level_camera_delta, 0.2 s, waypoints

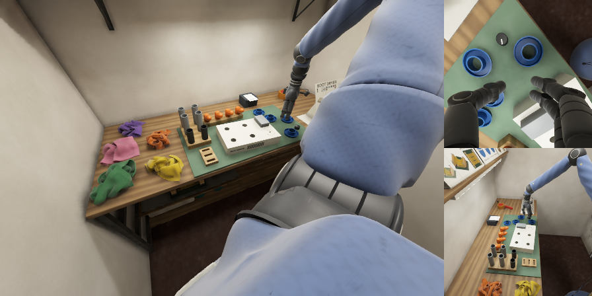R 397 497 818, 0 100 -1, -41 -1 -91, 48, tips 0 -36 176, 15 34 178, -15 34 178. Base. Head -46 44. Camera 628, 0 70 72, 100 0 0

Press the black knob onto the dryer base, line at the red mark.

R600530510502432500501t500499500i500499500m500500500 B500500500 E503501
